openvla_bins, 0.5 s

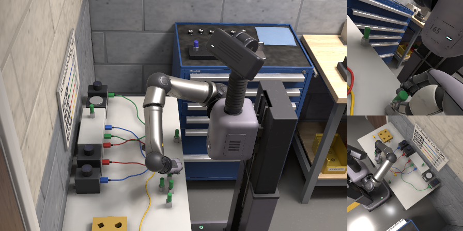R -15 217 1701, -19 50 84, 91 -24 35, 10, tips 13 29 105, 20 50 105, 6 51 105, -8 34 54. Base. Camera 1311, 5 -77 -64

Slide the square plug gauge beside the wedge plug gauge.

140 121 123 128 128 128 0 128 128 128 128 127 128 128 127 128 128 128 126 128 128 128
